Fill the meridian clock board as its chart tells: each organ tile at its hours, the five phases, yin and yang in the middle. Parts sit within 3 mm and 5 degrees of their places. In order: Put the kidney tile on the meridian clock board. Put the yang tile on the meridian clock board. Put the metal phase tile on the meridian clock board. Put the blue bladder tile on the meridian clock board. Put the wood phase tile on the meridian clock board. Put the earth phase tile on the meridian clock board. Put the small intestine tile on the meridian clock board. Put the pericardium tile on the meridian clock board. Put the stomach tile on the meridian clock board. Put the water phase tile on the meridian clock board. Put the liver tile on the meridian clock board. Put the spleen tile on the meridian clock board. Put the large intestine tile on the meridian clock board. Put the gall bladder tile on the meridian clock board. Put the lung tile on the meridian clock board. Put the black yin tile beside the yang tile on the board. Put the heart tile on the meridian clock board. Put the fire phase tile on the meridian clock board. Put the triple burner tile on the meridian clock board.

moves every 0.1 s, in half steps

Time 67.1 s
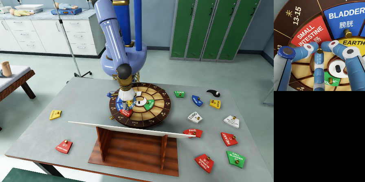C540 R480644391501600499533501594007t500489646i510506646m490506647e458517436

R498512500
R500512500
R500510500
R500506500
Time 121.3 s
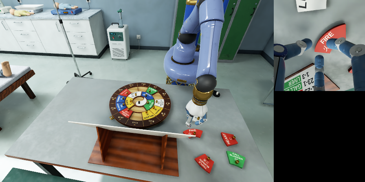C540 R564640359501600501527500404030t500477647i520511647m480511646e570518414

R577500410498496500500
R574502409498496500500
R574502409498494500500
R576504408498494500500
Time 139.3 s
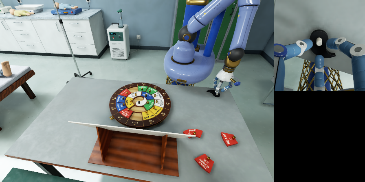C540 R626644427500600500403500524029t500478646i520511647m480511646e622506457

hold
R500514500t500502500i497499500m502499500
R502526498t500504500i495498500m504498500
R502528498i495497500
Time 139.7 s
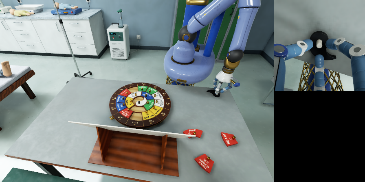C540 R626647427500600500403500524025t500480646i518511647m482510646e623508454

R502520500500500500500t500504501i495497500m504498501
R500510500t500504500i495497499m504498500
Rt500505500i495497500m504497500
Rt500505500i496497500m505497500
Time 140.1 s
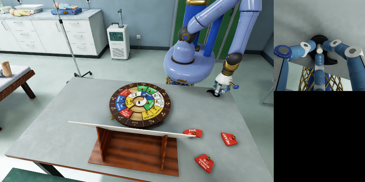C540 R626650427500600500403500524014t500485646i512507646m486508647e623510450

Rt500505500i496498500m505497500
Rt500505500i495497500m505497500
Rt500502499i497498498m503498498
R500498500t500505497i493496495m508496495
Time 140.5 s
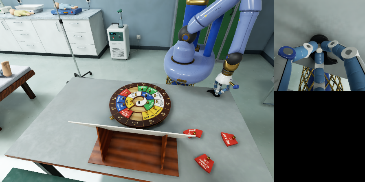C540 R626650427500600500403500524008t500488647i510506648m489506648e623510450

R500486500t500508495i489494492m512494492
R498470498i489494493m512494493
R488454488500496500500
R474448472500490500500
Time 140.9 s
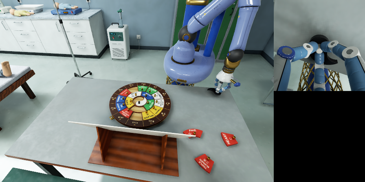C540 R626644426500600500403500523007t500489646i509505646m490506647e621506456

R452458450500482500500
R434472431500476502500
R419486417500470502500
R412496413500468500500
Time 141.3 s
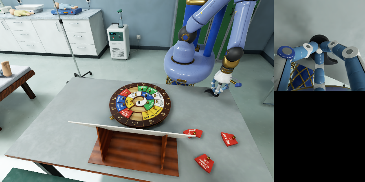C540 R612637412500600500400500506007t500489646i509505646m490506647e612503450

R407500416500466500500
R408500422498466500500
R407500430498466500500
R407500438498466500500
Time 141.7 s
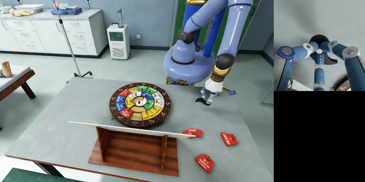C540 R595637396500600500401500484007t500489646i509505646m490506647e602505435

R405500449498466500500e451512456
R405500459500466500500
R405500469500466500500
R405500479498466500500
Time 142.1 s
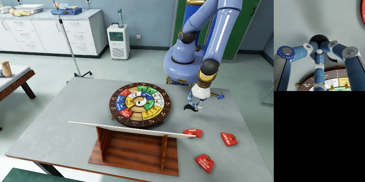C540 R572637385500600500410500456007t500489646i509505646m490506647e590507427

R405498493498466500500
R403498504498466500500
R403500514498466500500
R401500525500468500500
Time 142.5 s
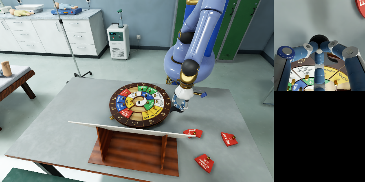C540 R551637385500600499424500435007t500489646i509505646m490506647e575507424

R401500537500468500500
R401500547498466500500
R399498558498466500500
R400498564500466502500
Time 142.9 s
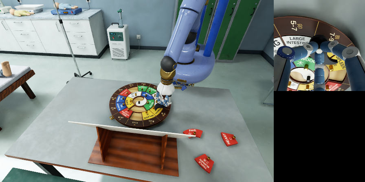C540 R529637395501600498442499418007t500489646i509505646m490506647e558506428

R399500570500466502500
R400500574500466500500i489495494m511493493
R406498573500468500500e440502536
R417500566500472500500
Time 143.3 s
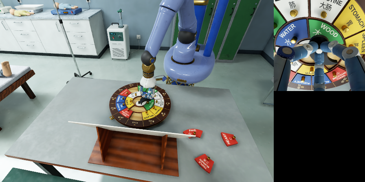C540 R507637410501600499465499406007t500489646i509505646m489506646e543506436

R440508550500480502500
R460518534500488502500
R481524516500494502500
R495526505500498500500
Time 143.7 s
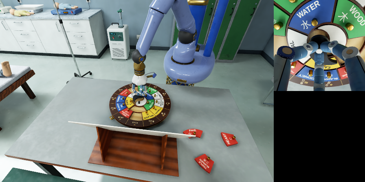C540 R498640418501600499475499403007t500489646i509505646m489506646e535509439

R500516500
hold
R502500500
hold
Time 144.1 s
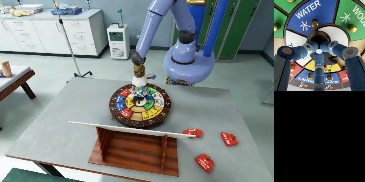C540 R498643418501600499475499403007t500489646i509505646m489506646e534510438

hold
hold
R500504500501498504500
R500508500503496507500
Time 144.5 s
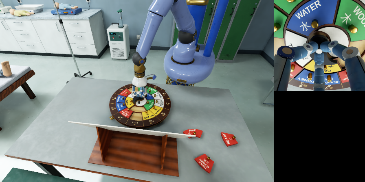C540 R498643418499600499476499403007t500489646i509505646m489506646e534510438

R502512500
R502512500
R498512502
R498512502t500508496i490495495
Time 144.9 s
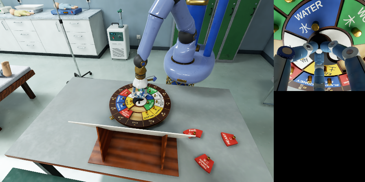C540 R498646418497600500477500403007t500489646i509505646m489506646e534512435

hold
hold
hold
R500500500t500504498i495497497m506497497
R500502500t500501500i499500500m501500500
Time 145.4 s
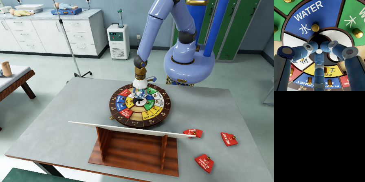C540 R498647418497600500477500403008t500488646i510505646m489506647e533512435

Rt500499500i501501500m499500500
Rt500498500i501501500m499501500
R500498498t500498499i502501499m498501499
R500492498t500497500i502501500m498501500
R500482500t500492500i508505500m493504500
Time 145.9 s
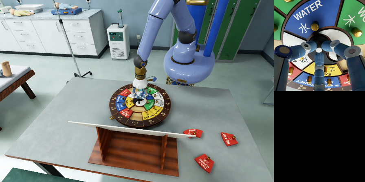C540 R498646418497600500477500403014t500485646i512507646m486508647e534512435

R504474499t500492500i508505500m493504500
R513474493500498500500t500494500
R527480483500494500500
R553486466502490500500
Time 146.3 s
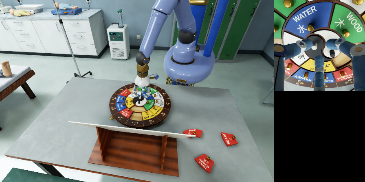C540 R502641416497600500480499402029t500477646i519511646m480511646e538509436

R574490451502486500500
R589494441500484500500
R598498437500482500500
R602500434500482498500
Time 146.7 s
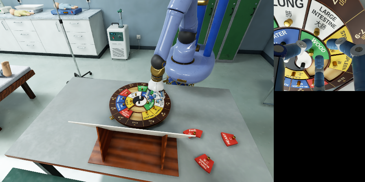C540 R522640403497600500492500400030t500477646i520512646m480511646e550507431

R602500434500482498500
R602500434500482498500
R602500434500482498500
R601500432500482498500e564510474
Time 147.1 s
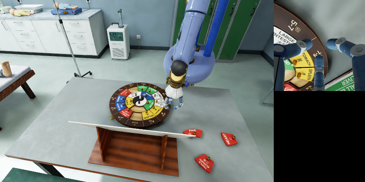C540 R544640388498600500505500400030t500477646i520512646m480511646e563507426

R600500434500482498500
R602500434500482498500
R602500434500482498500
R600500434500482498500
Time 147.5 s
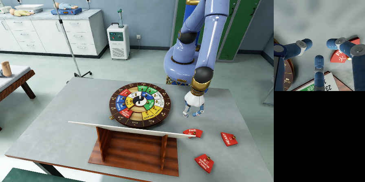C540 R563640376498600500517501401030t500477646i520512646m480511646e576511420

R600500434500482498500
R602500434500482498500
R602500434498480498500
R600504434498480498500
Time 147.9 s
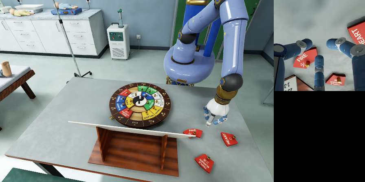C540 R588640360499600500533501405030t500477646i520512646m480511646e587517416

R598508435500482498500
R594514440500484498500
R583518446498486498500
R560516460498490498500
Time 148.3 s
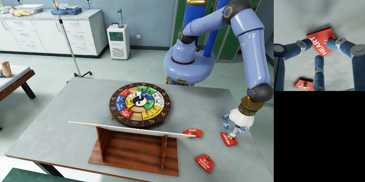C540 R608643348499600501543501410030t500477646i520512646m480511646e596528410

R538512475498492498500
R518506488
hold
hold
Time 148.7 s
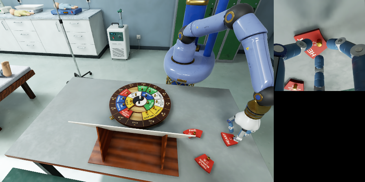C540 R611644345500600500546500411030t500477646i520512646m480511646e598532408

hold
hold
R498512500t500502500i499499500m502499500
R498522500t500504500i497498500m504498500
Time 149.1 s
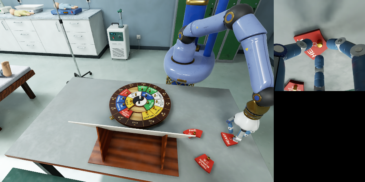C540 R611646345500600500545500411028t500478646i519511646m481511646e598532408

R500524500t500504500m504498500
R500518500t500504500i497498500m504498500
R500512502t500504500i496498500m504498500
Rt500504500m504498500
